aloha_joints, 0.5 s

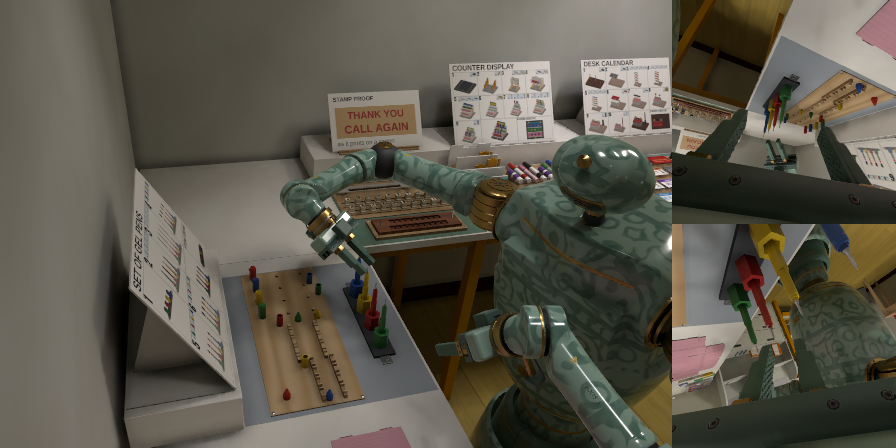R joints 105 76 -93 97 -81 125 50, 391 -323 163, -47 66 -59, -87 -45 19, 25. L joints 91 38 -65 130 115 -76 21, 385 -7 197, -2 -71 -71, 100 -2 0, 80. Torso joints 219. Base. Camera 990 510 901, -45 -72 -53, -87 50 5
[1.591, 0.661, -1.142, 2.273, 2.006, -1.320, 0.365, 0.73, 1.837, 1.324, -1.628, 1.694, -1.406, 2.181, 0.867, 0.22, 0.219, 0.000, 0.000, 0.000]

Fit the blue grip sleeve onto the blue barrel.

[1.591, 0.661, -1.142, 2.273, 2.006, -1.320, 0.366, 0.73, 1.898, 1.418, -1.633, 1.710, -1.854, 2.151, 1.451, 0.22, 0.219, 0.000, 0.000, 0.000]
